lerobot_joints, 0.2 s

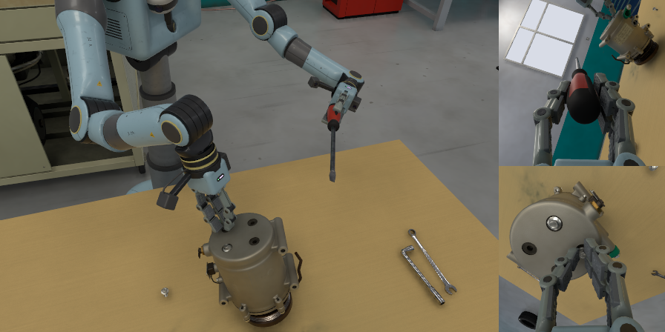R joints 39 37 79 36 -103 -89, 568 -497 224, 27 2 -96, -95 13 -27, 7. L joints 55 -9 21 97 -78 -4, 639 -84 253, 11 -98 14, -22 -17 -96, 30. Torso joints 461. Camera 851 -938 824, -35 67 -65, 88 47 1
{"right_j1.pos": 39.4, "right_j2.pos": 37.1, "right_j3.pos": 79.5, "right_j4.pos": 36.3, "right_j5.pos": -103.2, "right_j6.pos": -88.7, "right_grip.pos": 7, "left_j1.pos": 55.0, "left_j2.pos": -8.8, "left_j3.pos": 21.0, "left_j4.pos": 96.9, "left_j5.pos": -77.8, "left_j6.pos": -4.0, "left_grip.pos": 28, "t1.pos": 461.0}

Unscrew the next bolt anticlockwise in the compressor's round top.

{"right_j1.pos": 39.4, "right_j2.pos": 37.0, "right_j3.pos": 79.6, "right_j4.pos": 36.3, "right_j5.pos": -103.3, "right_j6.pos": -120.3, "right_grip.pos": 6, "left_j1.pos": 55.0, "left_j2.pos": -8.8, "left_j3.pos": 20.9, "left_j4.pos": 97.0, "left_j5.pos": -77.9, "left_j6.pos": -4.1, "left_grip.pos": 1, "t1.pos": 461.0}
